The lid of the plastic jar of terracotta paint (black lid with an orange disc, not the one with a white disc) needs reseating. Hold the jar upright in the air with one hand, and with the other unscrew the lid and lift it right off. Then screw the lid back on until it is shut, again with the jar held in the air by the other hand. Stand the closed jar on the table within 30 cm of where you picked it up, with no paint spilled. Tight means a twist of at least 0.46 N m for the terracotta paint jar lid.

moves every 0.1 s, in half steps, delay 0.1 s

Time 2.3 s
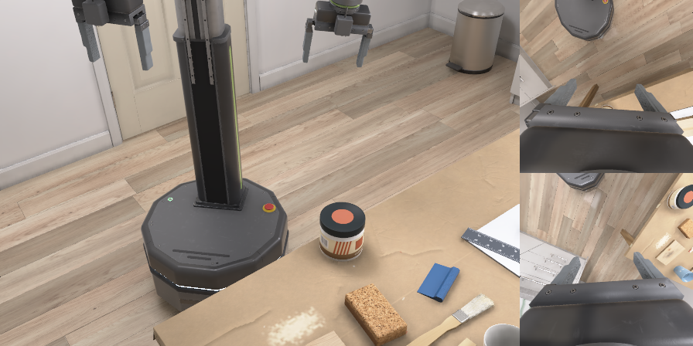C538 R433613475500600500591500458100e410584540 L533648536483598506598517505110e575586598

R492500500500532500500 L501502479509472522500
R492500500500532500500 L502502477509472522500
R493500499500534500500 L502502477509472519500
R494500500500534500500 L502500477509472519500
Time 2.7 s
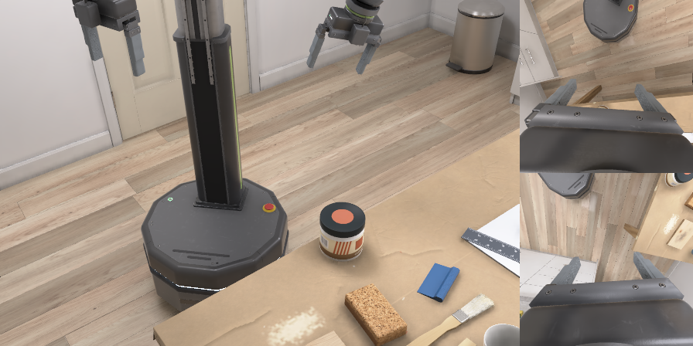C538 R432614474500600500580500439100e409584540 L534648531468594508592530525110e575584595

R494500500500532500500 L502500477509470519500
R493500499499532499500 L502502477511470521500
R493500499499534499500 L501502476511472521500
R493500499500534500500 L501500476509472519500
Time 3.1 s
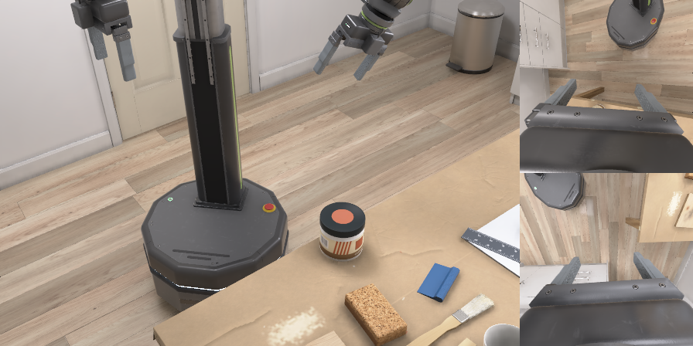C538 R431614473500600500561500421100e408583539 L534649525452587506578540547110e575586593

R493500499499532501500 L503500476509472519500
R492500500499532501500 L503500476509472519500
R493500502500534500500 L503500476509472519500
R493500499500534500500 L503500476511472521500
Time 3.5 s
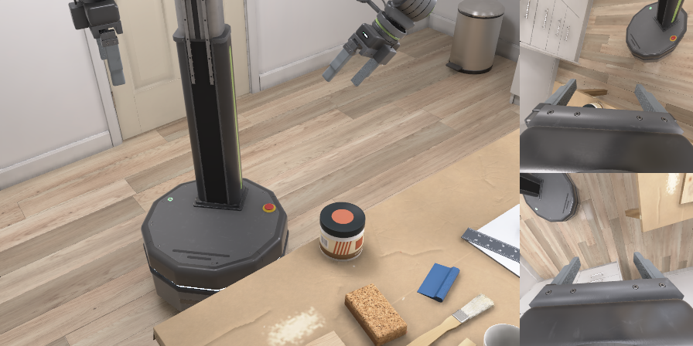C538 R430615472500600500536500407100e407583539 L536650518436577499557548567110e573589591

R493500499500532500500 L503500473511472521500
R493500499499532499500 L503500473509470519500
R493500502499534499500 L503500476509470519500
R493500502500534500500 L505498474508472521500
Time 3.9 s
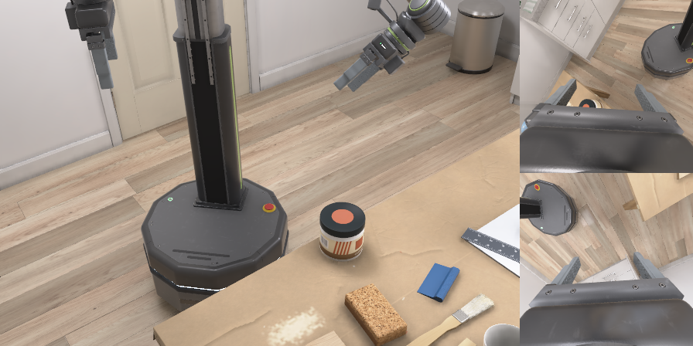C538 R429615471500600499511499401100e406582538 L537650512426566489532549581110e571592589

R493500502500532500500 L505498474508472521500
R493500499500532500500 L506500473509472519500
R493500499500534500500 L505500472511472521500
R493500499500534500500 L505500472511470521500
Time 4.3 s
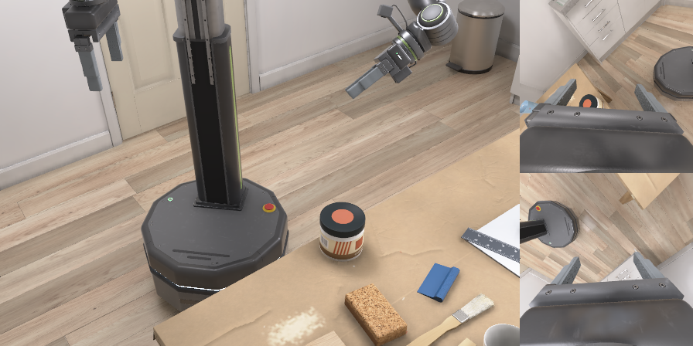C538 R428615470500600500485500401100e406582537 L539650506420555477506546589110e569596587

R492500500500532500500 L506500473509470519500
R492498500499532499500 L508498474509472519500
R493498502499534499500 L506500473509472519500
R493500502500534500500 L506500473511472521500
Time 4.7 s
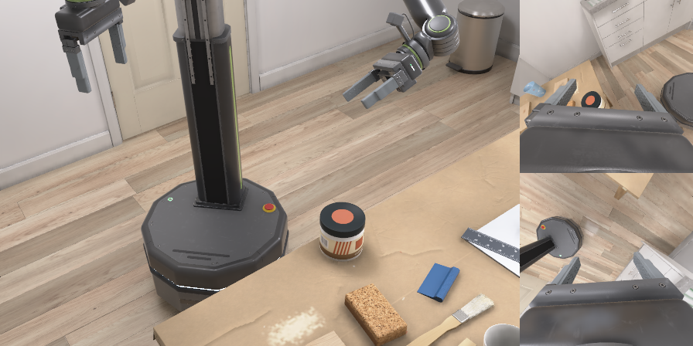C538 R427616469500600500460500408100e405581537 L541651499419544462479538590110e566599586

R493500499500532500500 L509500473511470521500
R493500499500532500500 L509500473509470519500
R492500500500534500500 L509500473509472519500
R492500500500534500500 L509500473509472519500
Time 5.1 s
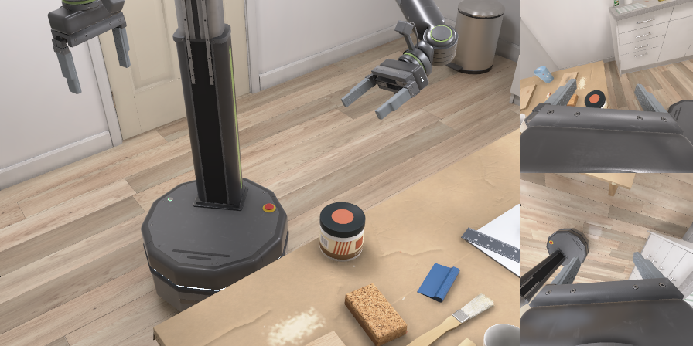C538 R425616468500600500438500421100e404580536 L543652492422535448454525585110e564602585

R493500502500534500500 L509500473511470521500
R493500502500532500500 L509500473511470521500
R493500502500530500500 L510500474509474519500
R493498502499528499500 L509500476508476518500
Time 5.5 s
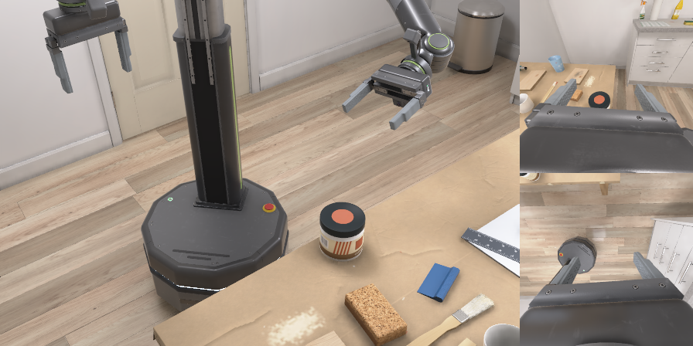C538 R424617467500600500420500440100e403580536 L546652485430527434433510574110e561605585

R493498502499522499500 L506500481506480514500
R494500503500514500500 L504500490504486507500
L501498499502492504500
R499498504500502500500
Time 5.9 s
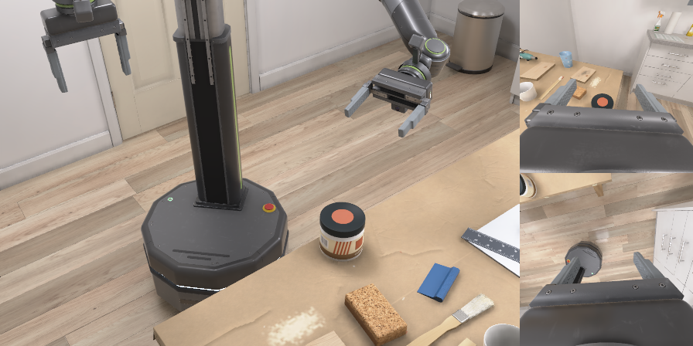C538 R423617467500600500412500452100e402580535 L547653481437524426424500565110e560606584

hold
hold
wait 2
L497496503
R495496509 L496494504
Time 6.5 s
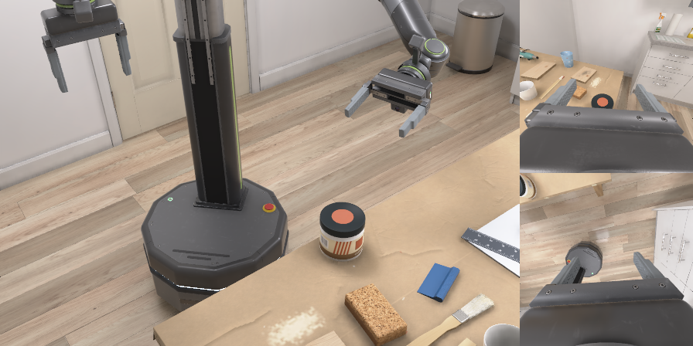C538 R424617467500600500412500452100e402579535 L547653482437524426423500564110e559607585

L496494504
hold
L497496503
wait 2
R497500506 L499500504
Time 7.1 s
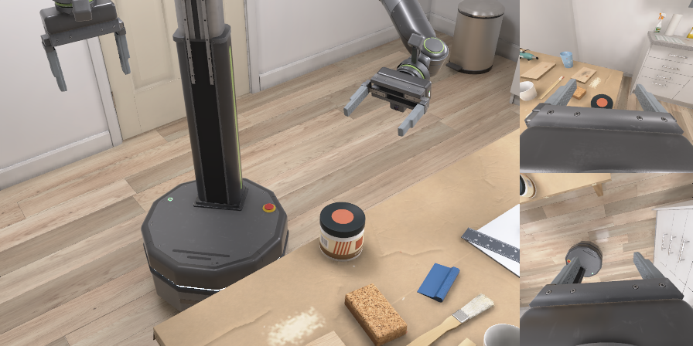C538 R423617467500600500412500452100e402580536 L547652482437524426423500564110e560606585

R497510506e500504497 L499508504e497514492
R497522506e501516496 L497520503e497526492
R499532504e501526496 L499532501e497536492
R499540501e501532496 L499540501e495542490
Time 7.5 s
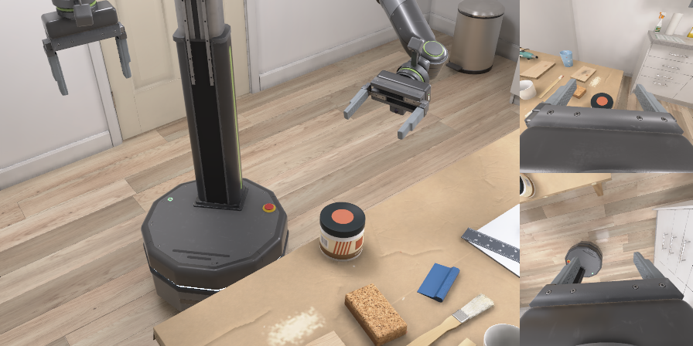C538 R423619467500600500412500452100e402583536 L547654482437524426423500564110e560609585

R497548503e500536497 L497548503e492548488
R497546506e500536497 L497544503e492546488
R497540506e500534497 L497538503e495542490
R499536504e501532496 L497536503e497540492
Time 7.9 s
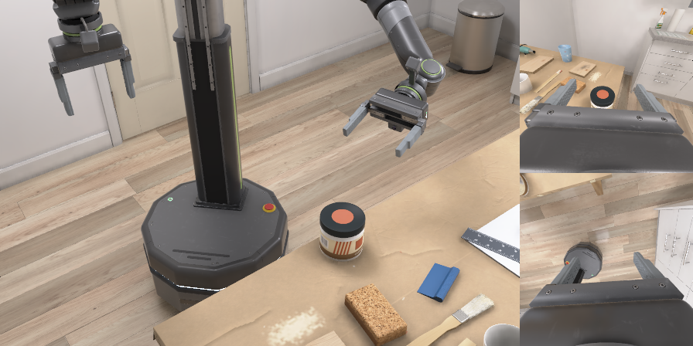C538 R423630467500600500412500452100e402592536 L547666482437524426424500564110e559619585

R499538504e501532496 L499538504e497542492
R497540503e501532496 L500538503e497542492
R497536503e500532494 L499536501e498542493
R497540503e500534497 L499540501e497544492
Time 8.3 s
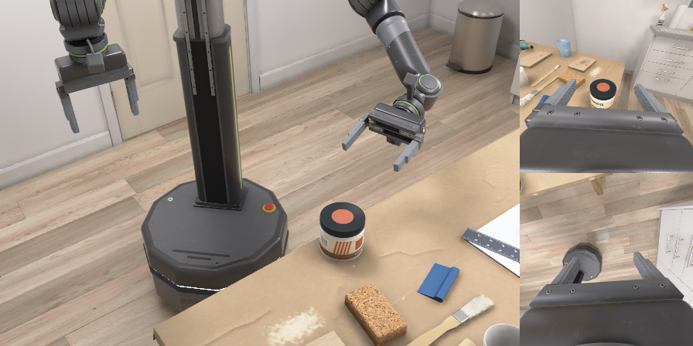C538 R423639467500600500412500452100e402601536 L547675482437524426423500564110e559628584

R499542504e500536497 L499542504e497544492
R497542506e500536497 L497540503e497544492
R499538504e500534497 L497538503e498542493
R499536504e501532496 L497536503e498542493
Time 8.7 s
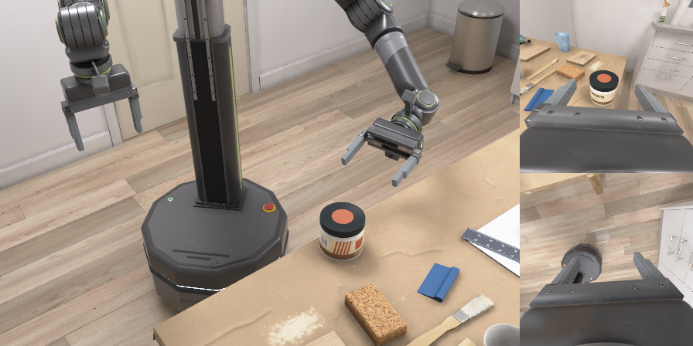C538 R423647467500600500412500452100e402611536 L547683482437524426424500564110e559637584

R499538504e500532497 L500538503e498542493
R497538503e500534497 L500538503e497542492
R497538503e500534497 L499536501e498542493
R497540503e500534497 L497538503e498542493
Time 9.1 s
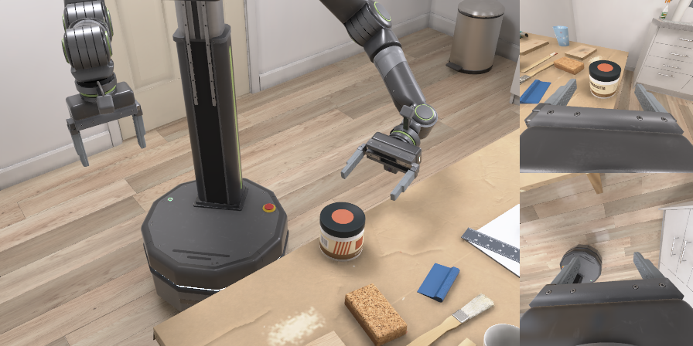C538 R423656467500600500412500452100e402620536 L547692482437524426423500564110e559646584

R499538504e500534497 L497536503e498542493
R499528504e500530494 L497528503e503538497
R499516504e500520494 L499516501e504526498
hold
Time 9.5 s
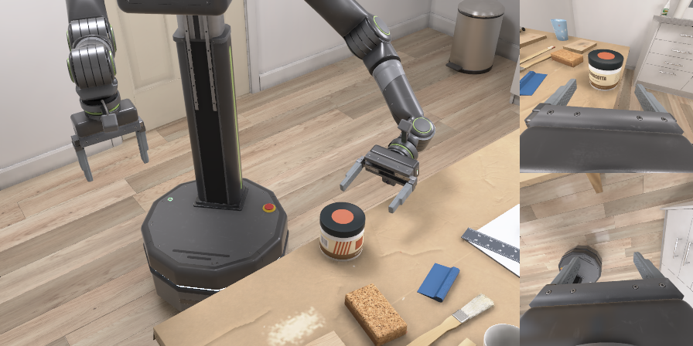C538 R423666467500600500412500452100e402629536 L547701482437524426423500564110e559655585

hold
hold
hold
hold
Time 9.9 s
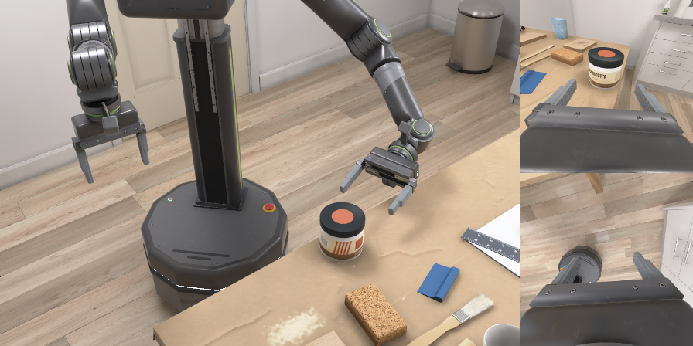C538 R423666467500600500412500452100e402630535 L547702482438524426423500564110e560656585

L493502496
L485508486
L476516473
L466524457
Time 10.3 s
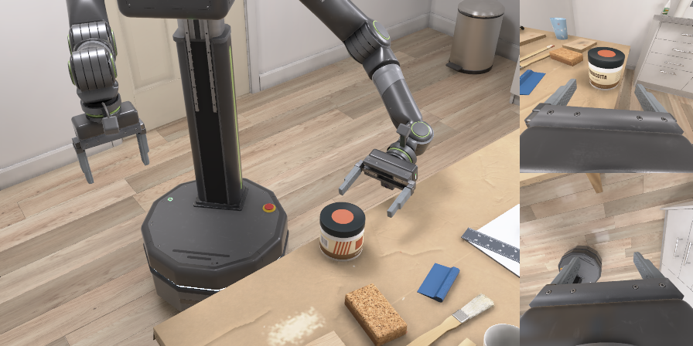C538 R423666467500600500412500452100e402630535 L546703480437524426423500564110e558657584

L454522446
L448516444
L453510451501500499500
L463506463
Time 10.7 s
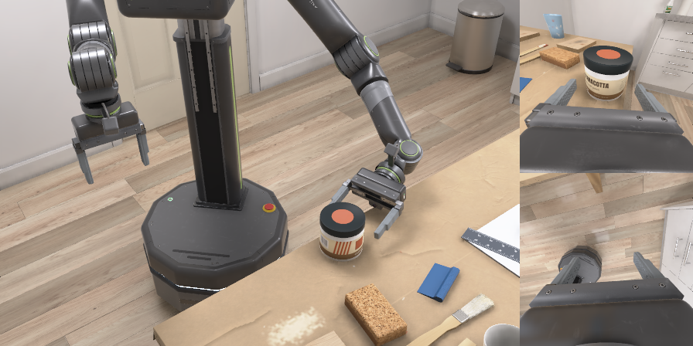C538 R423666467500600500412500452100e402630535 L537708468437524426424500564110e550662572

L475502474
L484500485
L491498495
hold
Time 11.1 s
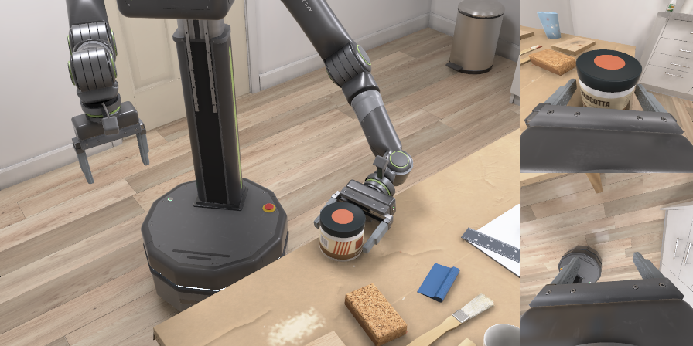C538 R423666467500600500412500452100e402630536 L531709461437524426424500565110e545663565

hold
L497496503500500500460
L499498501500500500460
L499498501499500499460
hold
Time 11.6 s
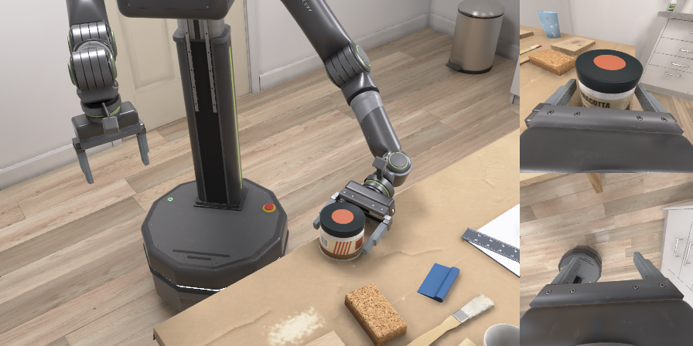C538 R423666467500600500412500452100e402630536 L531710461437524426424500565110e545663565

L497496503500500500500
L497496503500500500460
L499496504500500500490
L499496504500500500490
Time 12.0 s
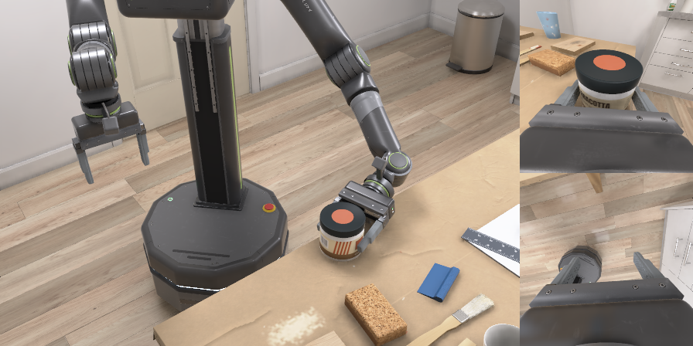C538 R423666467500600500412500452100e402630536 L531710461437524426424500565089e545663565

L497496503500500500490
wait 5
L500486503
L500474503
L499450501
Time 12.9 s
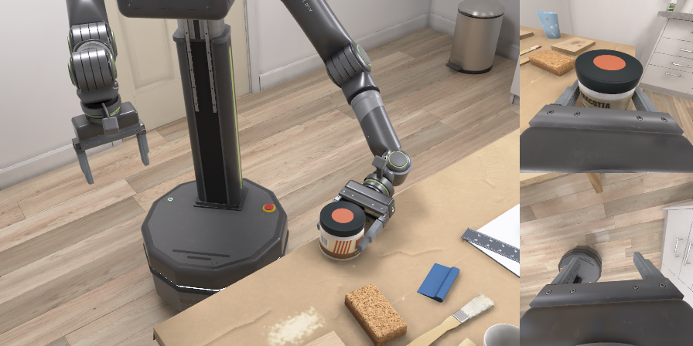C538 R423666467500600500412500452100e402630536 L531708461437525426424500565089e545663565

R497498506 L499432504
L499424504
L499428504
L497446503
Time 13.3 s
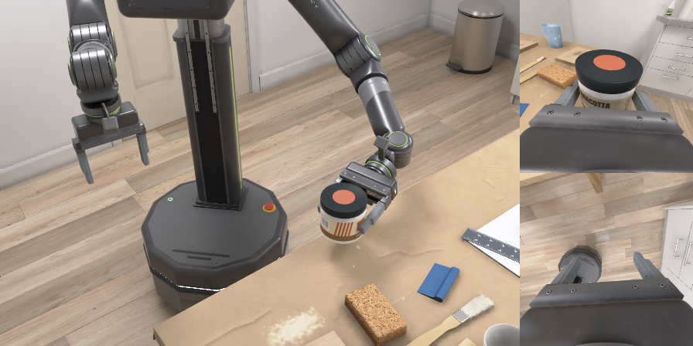C538 R423666467500600500412500452100e402630536 L531695461438525426424500564089e551660571

L497466503
L497482503
hold
hold
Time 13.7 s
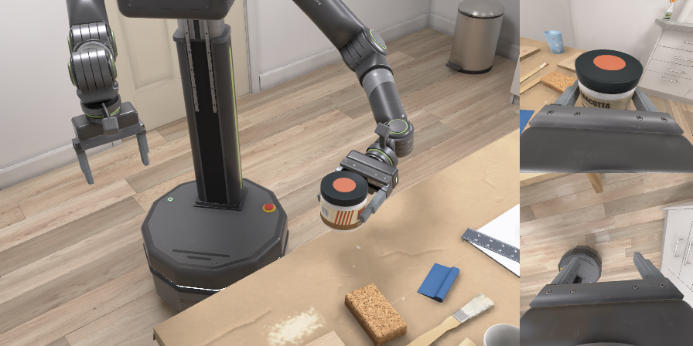C538 R423666467500600500412500452100e402630536 L531689461437525426424500565089e555658573

hold
L486496503
L469496504499502501500
L444496505499504501500
L420494507500506500500
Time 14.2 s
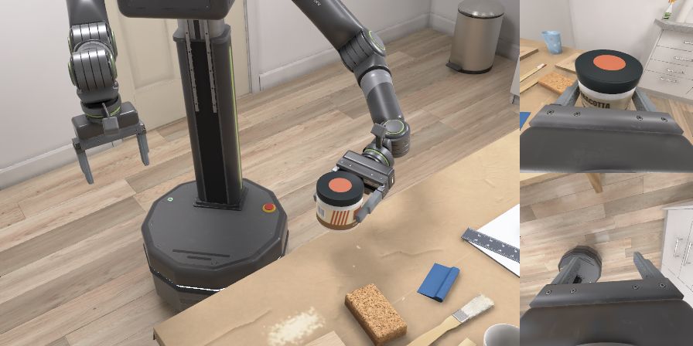C538 R423666467500600500412500452100e402630536 L528690461437524426424500565089e554659573

L401494509500506500500
L394496508497508500500
L391496508497508500500
L393494509500508500500
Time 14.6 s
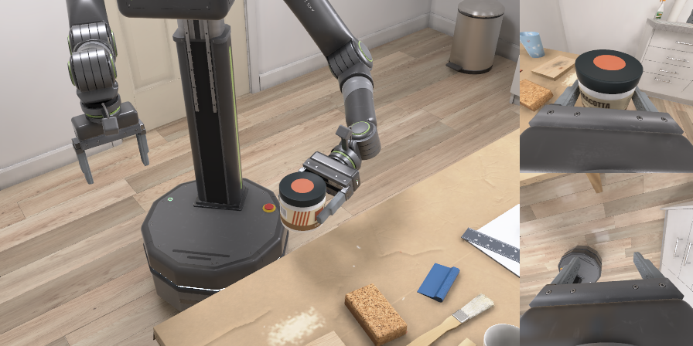C538 R423666467500600500412500452100e402630536 L511690462434525429427500568089e546666574

L391494511500508500500
L391496511500508500500
L393496509499508501500
L393494509499508501500
